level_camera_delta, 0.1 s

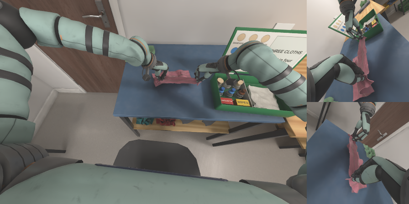R 215 396 327, -1 100 1, -80 -2 60, 0, tips 11 36 105, 18 39 104, 3 45 107. L 33 397 342, 2 100 2, -89 2 -45, 0, tips 11 -32 105, 18 -42 105, 4 -43 107. Base. Head 6 54. Camera 1340, -1 88 47, 100 1 0

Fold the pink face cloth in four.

R499519479499498499500t506530484i497481489m501486492 L497520479499502502500t505469484i498520489m500513492
